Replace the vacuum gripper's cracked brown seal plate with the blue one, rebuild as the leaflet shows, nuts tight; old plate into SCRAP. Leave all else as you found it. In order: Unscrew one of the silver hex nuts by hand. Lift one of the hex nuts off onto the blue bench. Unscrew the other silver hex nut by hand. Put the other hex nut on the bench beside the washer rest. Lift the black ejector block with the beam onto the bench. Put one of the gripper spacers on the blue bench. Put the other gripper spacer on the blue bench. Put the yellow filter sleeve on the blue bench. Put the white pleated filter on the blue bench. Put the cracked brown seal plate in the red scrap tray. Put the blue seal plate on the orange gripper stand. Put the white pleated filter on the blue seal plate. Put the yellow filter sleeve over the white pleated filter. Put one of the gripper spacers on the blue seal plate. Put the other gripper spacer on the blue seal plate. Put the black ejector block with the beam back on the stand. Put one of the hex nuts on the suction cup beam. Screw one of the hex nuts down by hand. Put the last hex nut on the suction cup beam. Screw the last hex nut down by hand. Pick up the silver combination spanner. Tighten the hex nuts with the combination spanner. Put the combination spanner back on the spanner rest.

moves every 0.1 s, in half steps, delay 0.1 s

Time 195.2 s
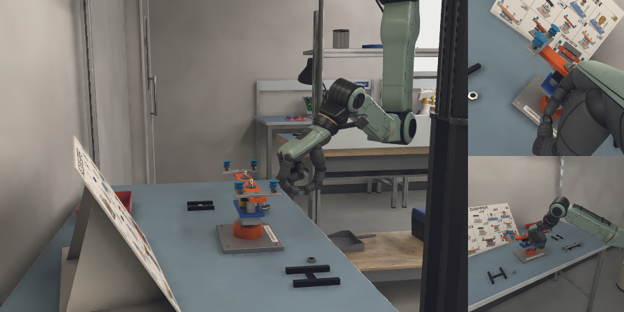C510 R536566516500600499404500473003t522539628i524570631m508553577r487550569e618537589

R415456544500480500500
R412460544501478502500
R415462544501480502500
R426468540500482500500
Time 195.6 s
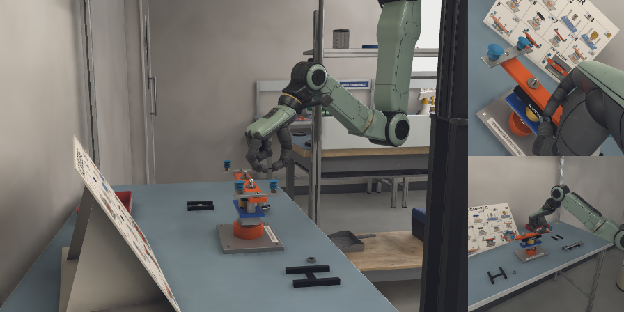C510 R517556525500600499409500459004t522539628i524570631m508554575r487551567e608537582

R438478533500486500500
R456500523501490502500
R473520513
R490526506501498502500
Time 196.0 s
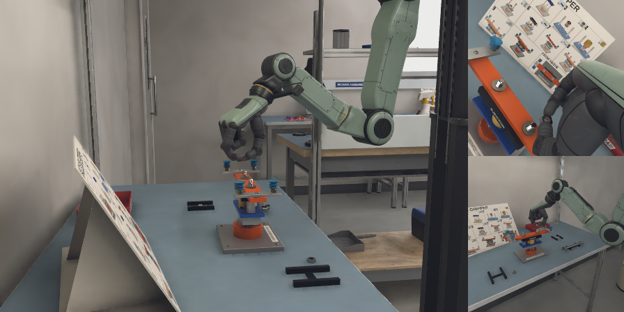C510 R503551532500600499414500448004t522539628i524570631m508554575r487551567e597535579

R498522501
R500514500
hold
hold
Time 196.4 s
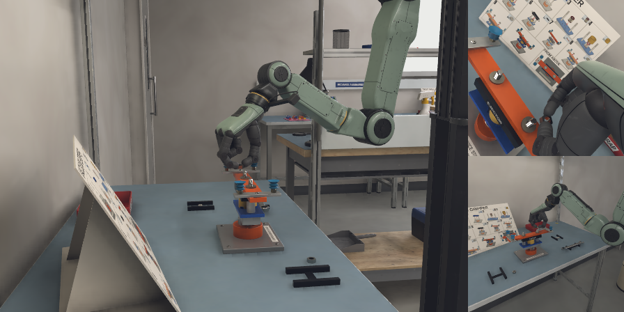C510 R501556533500600499415500447004t522539628i524570631m508554575r487551567e598535580

hold
R507500496495502503500
R511500491491504508500
R515502489491506508500
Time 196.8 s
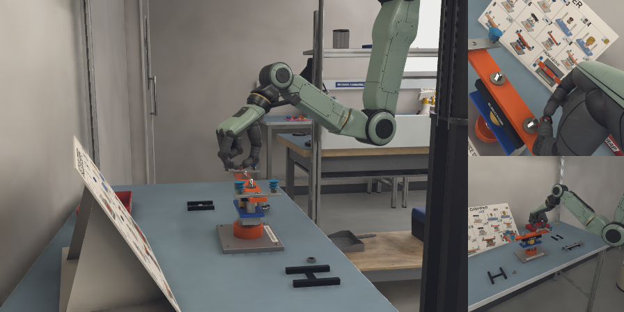C510 R502556532498600497414497448004t522539628i524570631m508554575r487551567e599536580

R514502492491506508500
R509502495
hold
R498504501
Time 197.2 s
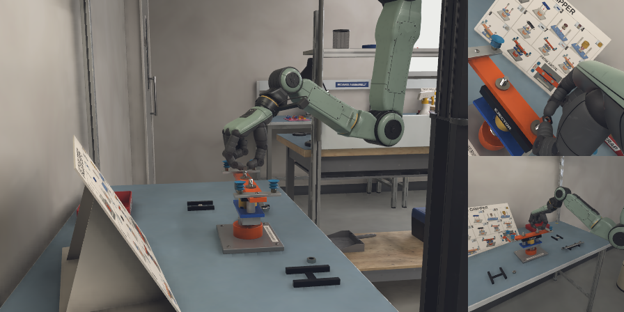C510 R504556531493599492413490451004t522539628i524570631m508554575r487551567e606537582

R498508501
R500512500
R500512500t501506498i501492496
R500514500
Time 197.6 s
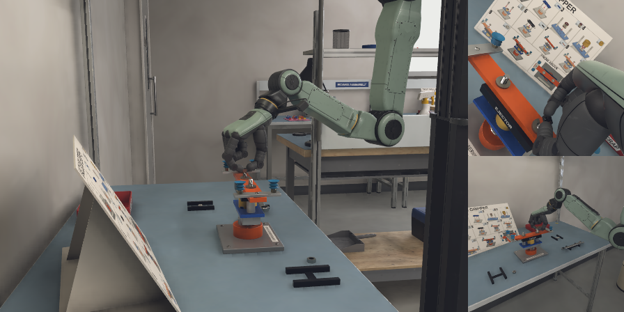C510 R504558531494599492413490451004t522539628i524570631m508554575r487551567e606537582

R500510500500504500500
R501506502498522501500
R501502502498542501500
R503502501500552500500
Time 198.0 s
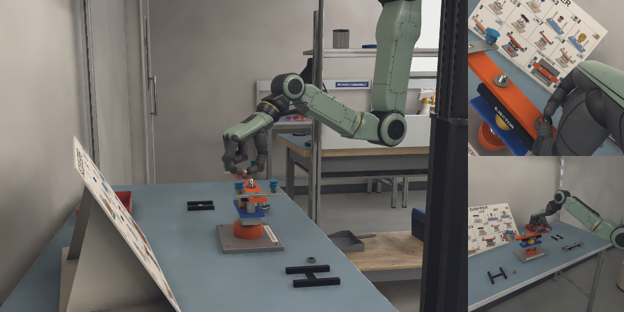C510 R504560531492599492408490462004t522539628i524570631m508554575r487551567e608537583

R503502501500554500500
R503502501500554500500
R503502501500550500500t501505498i501494497
R501502502500530500500t500502499i500498499
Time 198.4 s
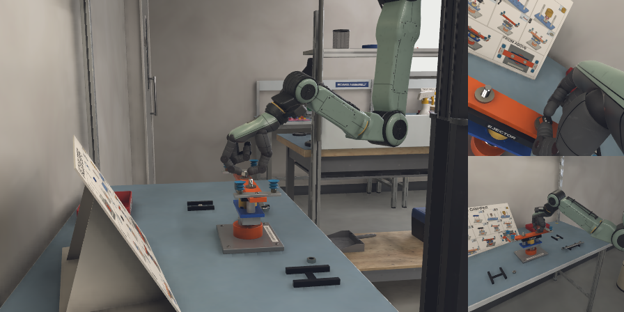C510 R504560531490599495401490501004t522539628i524570631m508554575r487551567e608537582

R501502502502510499500t500499500i500501500
hold
R500500500t500499500i500501500
Rt500498500i500501500
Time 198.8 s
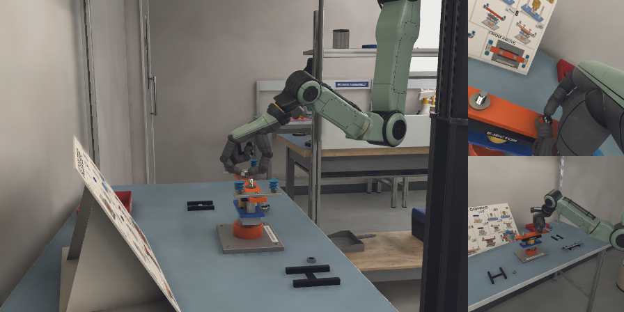C510 R504560531490599497401490510006t522538628i524571631m508554575r487551567e607537580

Rt500496500i500503499
Ri499503499
Rt500499500i499503500m500500501r500499501
Rt500502500i499503500m500499506r500498506
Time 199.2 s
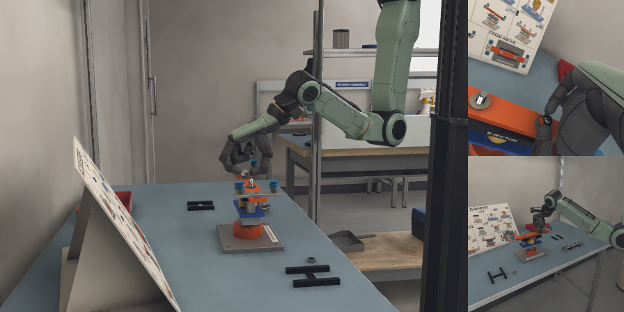C510 R504560531490599497401490510011t522534628i524574630m508554575r487551567e607537580

R501500497499500498500m500497509r500497508
R500498479503500489500i500501500m500498509r500498508
R499496466507500480500m500500507r500500506
R508496482505500485500m500501505r500500504
